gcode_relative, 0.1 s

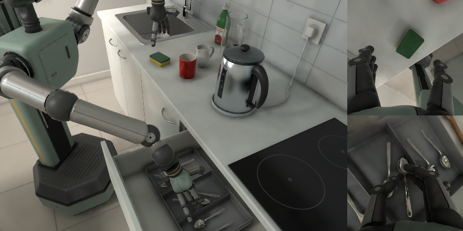R 853 -297 697, 55 -4 -83, 26 -94 22, 1, tips 0 -10 145, 23 6 145, 0 8 147, -23 93 137. L 503 284 1030, 0 0 -100, 0 -100 0, 126, tips 0 76 145, 23 -74 147, 0 -74 147, -23 -74 147. Camera 922 -796 1540, -23 72 -66, 95 31 1

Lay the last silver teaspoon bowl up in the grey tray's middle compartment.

T1 G91 G1 X-0.2 Y0.1 Z-3.6 A0.0 B0.0 C0.0 S0.0
